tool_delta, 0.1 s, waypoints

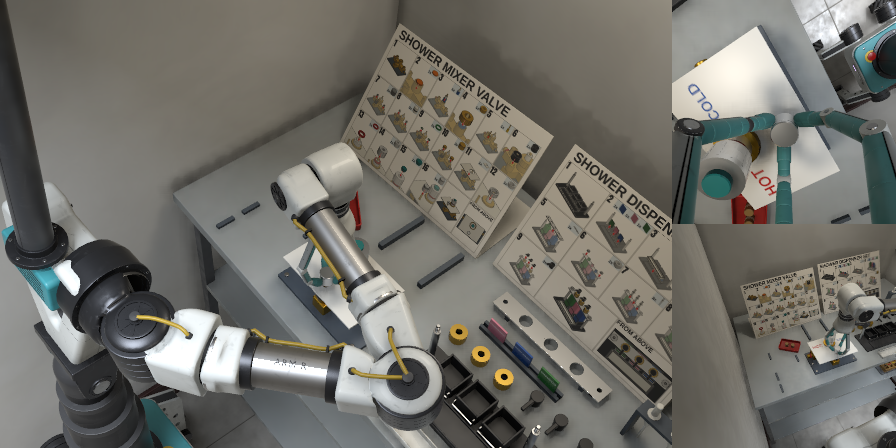R 42 1306 897, 0 100 0, -93 0 37, 21, tips 0 -17 199, 15 9 198, -15 9 199. Camera 1417, 3 79 62, 100 -4 0

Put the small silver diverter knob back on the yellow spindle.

R499500496500500500486t500517494i477487491m523486490
